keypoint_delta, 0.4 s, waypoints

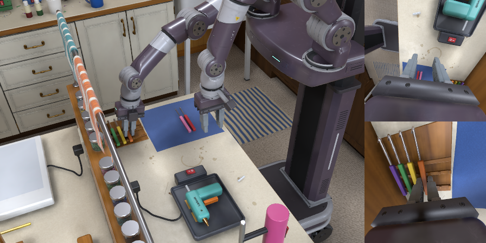R -237 954 1089, -16 98 -6, 91 17 37, 15. L 56 812 945, 1 100 0, -93 1 -38, 40. Base. Camera 1780, -3 64 77, 100 4 0

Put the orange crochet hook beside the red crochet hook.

R500501501503501500494500496 L500500500 B500500500
